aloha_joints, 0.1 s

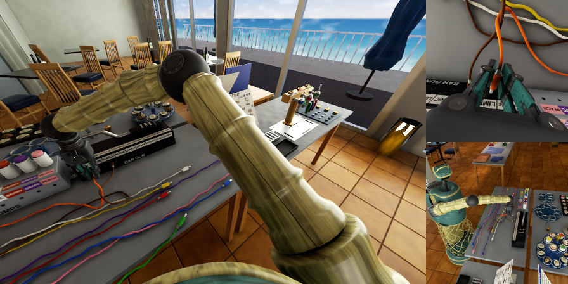R joints 117 -17 60 73 -50 -66 59, 669 379 917, -1 0 -100, -24 97 0, 16. Torso joints 567. Base. Camera 134 -19 1427, 76 -18 -62, -22 -97 0
[2.043, -0.290, 1.046, 1.266, -0.873, -1.160, 1.030, 0.14, 0.567, 0.000, 0.000, 0.000]

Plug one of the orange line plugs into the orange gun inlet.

[1.990, -0.341, 1.056, 1.184, -0.899, -1.185, 0.893, 0.00, 0.567, 0.000, 0.000, 0.000]
